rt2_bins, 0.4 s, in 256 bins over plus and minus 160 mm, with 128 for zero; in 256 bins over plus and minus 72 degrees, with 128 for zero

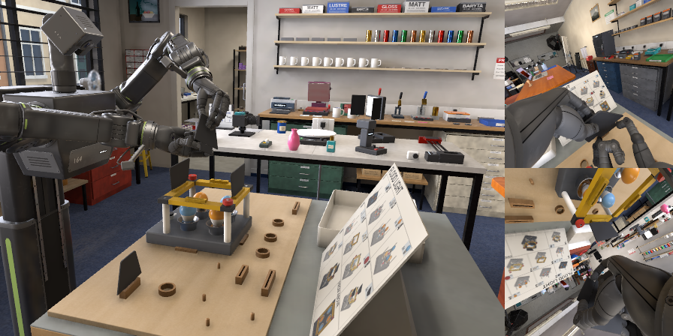R 568 -201 302, 96 -24 11, 26 87 -42, 25, tips 14 14 91, 14 65 92, 5 38 53, -9 36 47, -18 35 43. L 563 -174 351, 4 -45 -89, -96 22 -15, 0, tips 13 -32 104, 19 -43 105, 6 -43 105, -8 -33 50, -18 -33 45. Base. Camera 860 -964 476, -23 94 -26, 97 25 3

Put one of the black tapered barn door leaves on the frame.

0 128 128 128 128 128 128 165 127 121 129 127 136 130 128 128 128 128 128 128 128 128 128 128 128 128 128 128 128 255 128 128 128 128 128 128 128 128 128 128 127 127 128 127 127 128 128 128
